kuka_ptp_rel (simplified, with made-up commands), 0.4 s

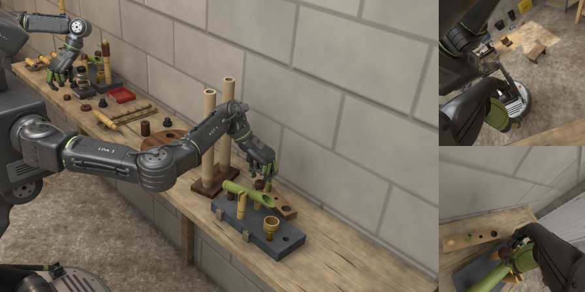R joints 88 62 -81 78 52 -87 75, 560 -511 157, 0 0 -100, 50 -87 0, 22, tips 15 28 124, 24 65 125, 6 66 125, -10 40 66, -21 39 60. L joints 125 56 -115 108 131 -111 -121, 331 298 223, 11 12 -99, 99 8 12, 51, tips 15 -14 124, 23 -79 126, 6 -79 126, -9 -40 66, -21 -39 59. Torso joints 345. Base. Camera -307 -1266 971, 57 62 -53, 75 -66 4

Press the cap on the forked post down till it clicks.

R: GRIP(10.2)
R: SET_thumb({thumb_x 0.2, thumb_y 5.4, thumb_z 0.0})
R: SET_index({index_x 0.0, index_y -5.9, index_z 0.1})
R: SET_middle({middle_x 0.0, middle_y -4.9, middle_z 0.1})
L: GRIP(50.8)
